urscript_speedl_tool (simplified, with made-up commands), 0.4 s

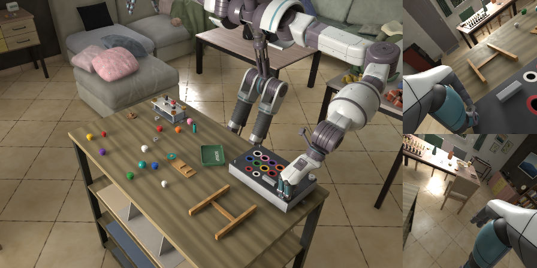R -309 550 1866, 1 100 0, -97 1 -25, 119, tips 21 -14 152, 30 130 154, 6 130 155. L 312 888 836, 0 100 0, 81 0 59, 7, tips 25 -39 153, 23 -77 155, 9 -56 79. Base. Camera 1862, 0 60 80, 100 0 0

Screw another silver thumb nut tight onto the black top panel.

right: speedl(in_tool([0.000, 0.000, 0.000, 0.00, 0.00, 0.00]), a=5)
right: rq_move(0)
right: set_thumb([0.000, 0.000, 0.000])
right: set_index([0.000, 0.000, 0.000])
right: set_middle([0.000, 0.000, 0.000])
left: speedl(in_tool([0.001, -0.001, 0.002, 0.01, -0.01, -0.01]), a=5)
left: rq_move(235)
left: set_thumb([0.004, 0.022, 0.006])
left: set_index([-0.004, -0.023, 0.004])
left: set_middle([0.000, 0.000, 0.000])
set_base([0.000, 0.000, 0.000])
